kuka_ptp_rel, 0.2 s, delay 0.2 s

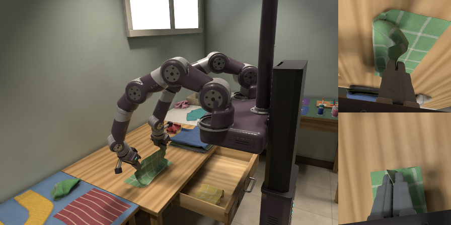R joints -35 63 33 58 -42 41 -19, 467 -24 879, 17 -42 -89, -98 -2 -17, 6. L joints 16 58 45 53 48 45 -147, 473 191 877, 1 -54 -84, 100 1 1, 2. Torso joints 861. Base. Camera -233 898 1485, 54 -78 -32, -83 -55 -7

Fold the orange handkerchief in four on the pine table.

R: PTP_REL {A1 0.45, A2 3.80, A3 -1.50, A4 -2.92, A5 0.23, A6 0.33, A7 -0.84}
R: GRIP(0.8)
L: PTP_REL {A1 -0.11, A2 4.31, A3 -1.90, A4 -3.16, A5 -0.18, A6 0.59, A7 0.52}
L: GRIP(0.0)
